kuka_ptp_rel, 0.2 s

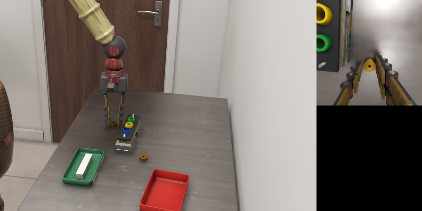R joints -8 19 37 90 0 34 -88, 580 74 28, 0 0 -100, -100 -10 0, 30. Torso joints 243. Camera 821 -1220 747, -6 89 -45, 99 9 5

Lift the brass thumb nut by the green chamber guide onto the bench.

PTP_REL {A1 0.05, A2 -0.03, A3 0.01, A4 0.03, A5 0.00, A6 -0.01, A7 -0.05}
GRIP(35.6)
